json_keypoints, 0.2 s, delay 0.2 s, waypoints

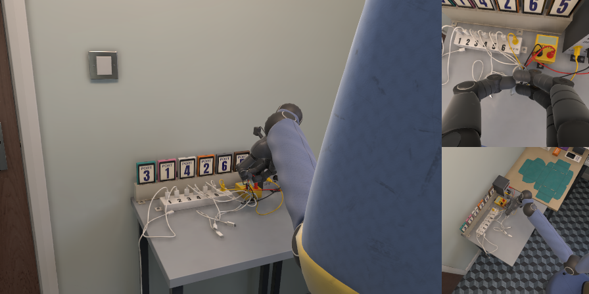R 785 -522 124, 48 1 -88, -20 -97 -13, 0, tips 0 -11 158, 15 5 158, -15 11 161. Base. Camera 47 349 602, 67 -67 -31, -69 -72 4
{"arm": {"points": [726.9, -523.5, 229.6, 786.6, -512.0, 125.6, 782.5, -531.4, 123.1], "thumb": [0.0, -11.0, 157.9], "index": [15.2, 4.9, 158.0], "middle": [-15.2, 11.0, 161.2]}, "base": [0.0, 0.0, 0.000]}

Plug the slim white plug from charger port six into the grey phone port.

{"arm": {"points": [779.8, -500.4, 254.7, 850.2, -536.4, 163.9, 840.2, -553.8, 165.3], "thumb": [0.0, -1.6, 152.0], "index": [15.2, 0.0, 155.2], "middle": [-15.2, -0.4, 155.2]}, "base": [0.0, 0.0, 0.001]}
